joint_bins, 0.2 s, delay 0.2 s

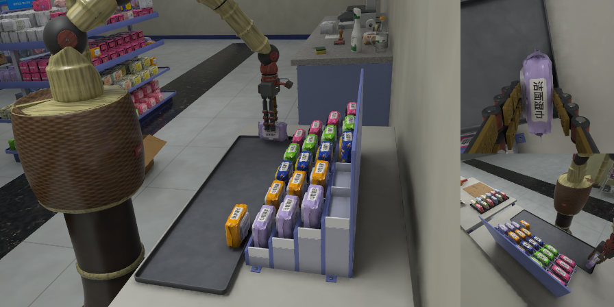R joints -35 55 25 60 0 40 -128, 612 414 90, 0 0 -100, 28 96 -1, 44. Torso joints 406. Base. Camera 780 -1194 678, -20 89 -40, 98 17 -10

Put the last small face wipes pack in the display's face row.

132 112 128 138 125 132 135 80 128 128 128 128
